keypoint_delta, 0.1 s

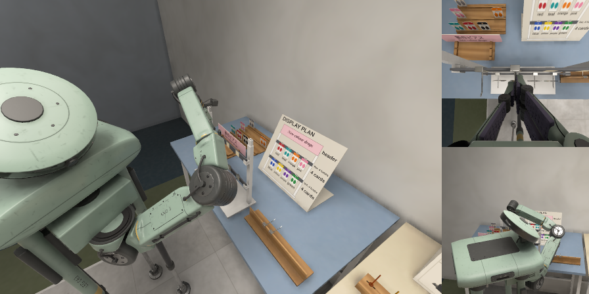R -67 459 703, 30 94 19, 49 2 -87, 1. Base. Camera 747, -4 60 80, 100 7 0

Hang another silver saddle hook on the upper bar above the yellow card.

R501504501502500496498500504
